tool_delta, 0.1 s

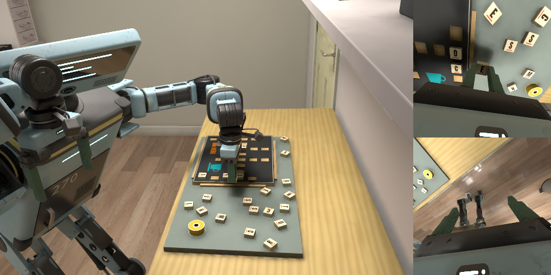R -306 370 618, 0 100 0, -47 0 -88, 110. L 37 626 1000, 0 100 -2, -24 -2 -97, 26. Base. Camera 1505, -3 44 90, 100 7 0

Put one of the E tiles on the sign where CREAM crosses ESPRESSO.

R500500500500500500500 L499437499501500496474 B500500500
